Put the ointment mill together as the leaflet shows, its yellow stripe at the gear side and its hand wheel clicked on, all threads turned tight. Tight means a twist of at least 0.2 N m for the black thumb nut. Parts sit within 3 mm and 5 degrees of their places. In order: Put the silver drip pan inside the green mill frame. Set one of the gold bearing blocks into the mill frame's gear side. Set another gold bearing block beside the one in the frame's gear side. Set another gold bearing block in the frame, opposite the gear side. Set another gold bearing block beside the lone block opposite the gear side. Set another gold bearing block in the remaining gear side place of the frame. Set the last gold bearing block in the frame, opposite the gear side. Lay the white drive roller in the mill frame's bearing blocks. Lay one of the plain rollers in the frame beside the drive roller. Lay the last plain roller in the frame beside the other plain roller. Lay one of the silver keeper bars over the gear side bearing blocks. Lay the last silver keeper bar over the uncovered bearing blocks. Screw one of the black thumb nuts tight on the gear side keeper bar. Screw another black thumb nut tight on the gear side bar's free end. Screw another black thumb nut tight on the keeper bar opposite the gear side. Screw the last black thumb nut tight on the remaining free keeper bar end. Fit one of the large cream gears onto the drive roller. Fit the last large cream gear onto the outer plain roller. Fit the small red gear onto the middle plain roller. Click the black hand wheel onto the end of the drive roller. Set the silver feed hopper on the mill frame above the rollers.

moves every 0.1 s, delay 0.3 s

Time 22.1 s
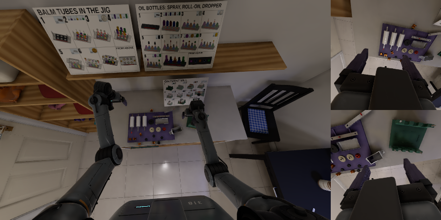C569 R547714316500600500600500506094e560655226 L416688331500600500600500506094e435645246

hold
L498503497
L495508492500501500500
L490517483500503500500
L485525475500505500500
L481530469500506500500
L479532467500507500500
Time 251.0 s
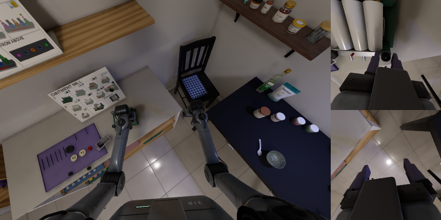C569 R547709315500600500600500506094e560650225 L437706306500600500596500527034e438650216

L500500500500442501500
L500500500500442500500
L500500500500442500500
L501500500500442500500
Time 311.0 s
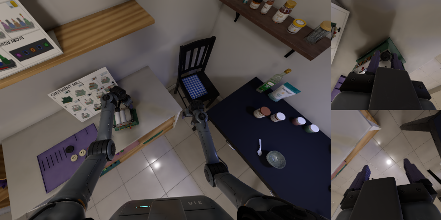C569 R547709315500600500600500506094e560650225 L427705336500600500593500463034e428635250

L500500500500442501500
L500500500500442500500
L500500500500442500500
L500500501500442500500
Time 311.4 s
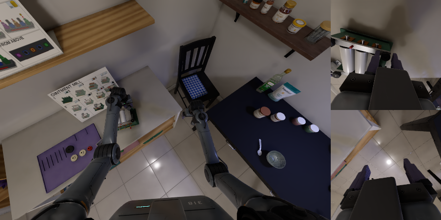C569 R547709315500600500600500506094e560650225 L427705336500600500587500549034e433638247

L500500501500442500500
L500500500500442501500
L499500500500446501492
L500499500500467500500
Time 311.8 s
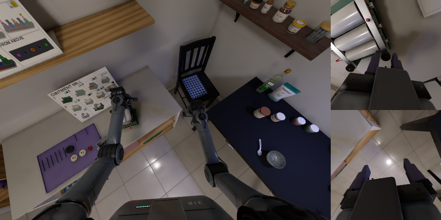C569 R547709315500600500600500506094e560650225 L427705336500600500517500599034e437638247

L500499500500489500500
hold
L499501499500500501492
hold
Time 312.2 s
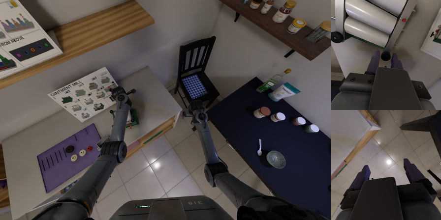C569 R547709315500600500600500506094e560650225 L428705336500600500447500585033e441636250

L500501499499504500500
L500501500500525500500
L500501500500547500492
L499501500500557500500
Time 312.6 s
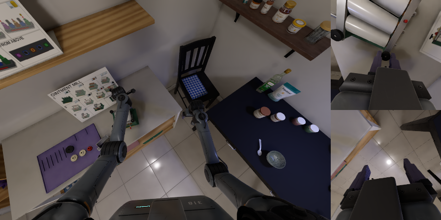C569 R547709315500600500600500506094e560650225 L427705336500600500445500584025e441636250

L499501500500559500500
L499501500500560500500
L499501500500559500500
L500501500501559501500
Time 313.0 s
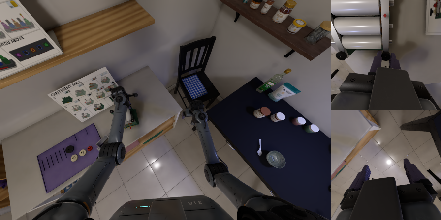C569 R547709315500600500600500506094e560650225 L427705336500600500500500600025e438638247

L500501501501560501500
L500501501500560500500
L500501501500559500500e487493508
L500501501500559500500
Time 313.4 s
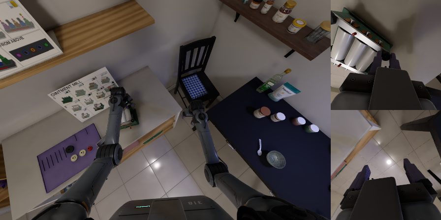C569 R547709315500600500600500506094e560650225 L427705336500600500578500563025e435639246

L500501501500560500500
L501501501501560500500
L501501501501559500500
L501501501500559500500
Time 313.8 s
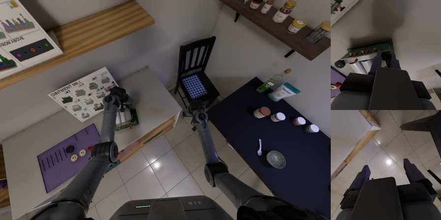C569 R547709315500600500600500506094e560650225 L427705336500600500598500479025e430636249

L501501501500560500500
L501501500500560500500
L501501500500559500500
L501501500500559500500
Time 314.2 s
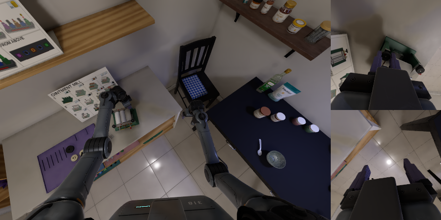C569 R546709315500600500600500506094e560650225 L427705336500600500545500411025e424631254

L501501500500559500500
L501501500500559500500
L501501499500559500500
L501501499500559500500
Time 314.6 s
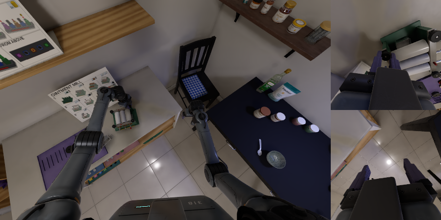C569 R546709315500600500600500506094e560650225 L427705336500600500459500409025e418624260

L501501499499554500510e498492506
L501501499499533500500
L500501499500512500500
hold
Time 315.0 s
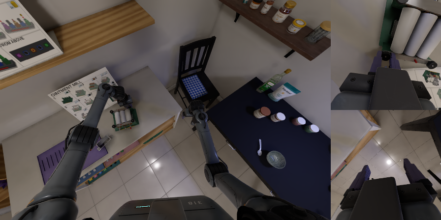C569 R546709315500600500600500506094e560650225 L427705336500600500403500476025e415618264

hold
hold
hold
hold
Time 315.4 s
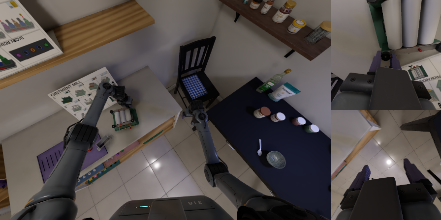C569 R547709315500600500600500506094e560650225 L427705336500600500400500506034e414617264

hold
L501500500500475500500
L501500500500450500500
L500500500500442500500
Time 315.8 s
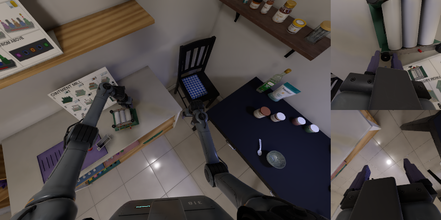C569 R547709315500600500600500506094e560650225 L427705336500600500400500505035e414617264

L499500501500442500500
L500500500500441500500e507514490
L501500500500441500500
L500501499500442500500
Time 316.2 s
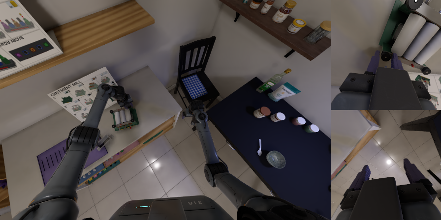C569 R547709315500600500600500506094e560650225 L427705336500600500420500440035e416620263

L500500500500442500500
L499500500500442500500e514517486
L500500500500442501500
L501501500500442501500
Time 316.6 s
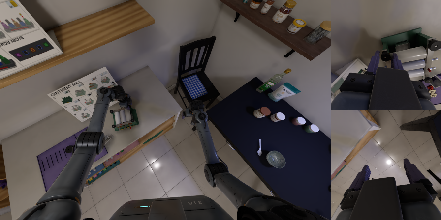C569 R547709315500600500600500506094e560650225 L427705336501600500497500400035e419625259

L500500501500442500500
L499500500500442500500
L500500500500442501500
L501500500500442501500
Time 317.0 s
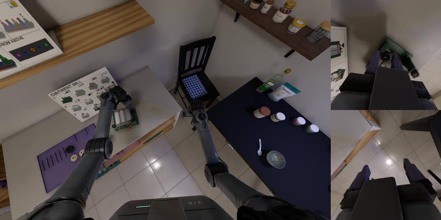C569 R547709315500600500600500506094e560650225 L427705336500600500576500435035e425632253

L500500500501442500500
L500501500501442500500
L500500500500442501500
L500500501500442501500
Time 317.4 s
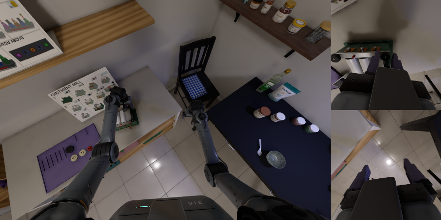C569 R547709315500600500600500506094e560650225 L427705336500600500598500518035e431637248

L500500501500442500500
L500500500500442500500
L500499500500442500500
L500500500500442500500
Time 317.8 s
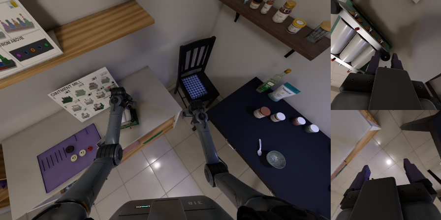C569 R547709315500600500600500506094e560650225 L427705336500600500548500588035e435638246

L499500500500447501492
L500500500500467501500
L500500500500489500500
hold
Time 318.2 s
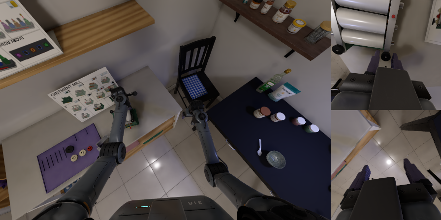C569 R547709315500600500600500506094e560650225 L427705336500600500462500593035e440637248

L499500500500500500492
L500500500
L500500500500504500500
L500500500500525500500
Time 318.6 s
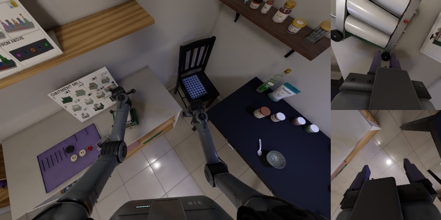C569 R547709315500600500600500506094e560650225 L427705336500600500445500584026e441636250

L500500500500547500492
L500500500500557500500
L500500500500559501500
L500500500500559501500
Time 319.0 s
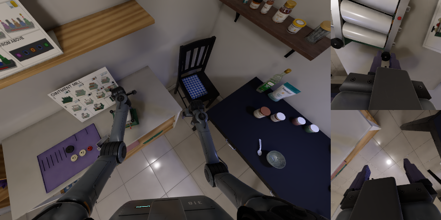C569 R547709314500600500600500506094e560650225 L427705336500600500468500595025e440637249

L500500500500559500500
L500500500500559500500
L500500500500559500500
L500500500500559500500e487495506
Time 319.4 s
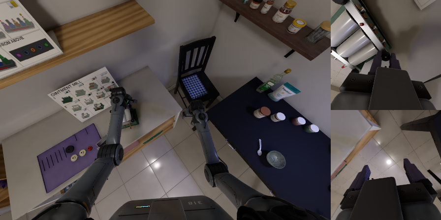C569 R547709315500600500600500506094e560650225 L427705336500600500553500585025e437638246

L500500500500559500500
L500500500500559500500
L500500501500559500500
L501500501500558500500
